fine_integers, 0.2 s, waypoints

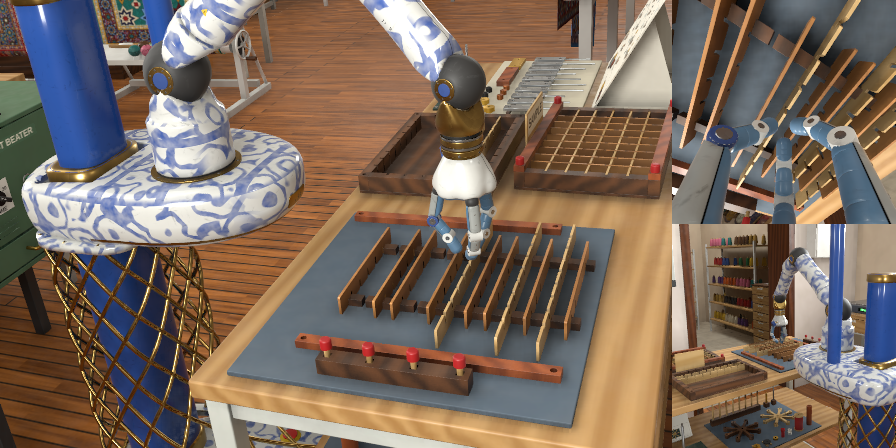R 560 -70 74, 0 0 -100, 100 1 0, 16, tips 0 -16 146, 14 8 147, -14 8 147. Base. Camera 871 -1140 671, -39 81 -44, 92 38 -12
55992,-6991,7434,-22111,-22297,-29,1644,0,-1620,14629,1375,826,14668,-1414,835,14677,0,0,0

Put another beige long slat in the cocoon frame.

56190,-7532,6498,-22187,-22374,-86,1646,0,-1571,14619,1352,803,14642,-1408,821,14680,-1,-1,0
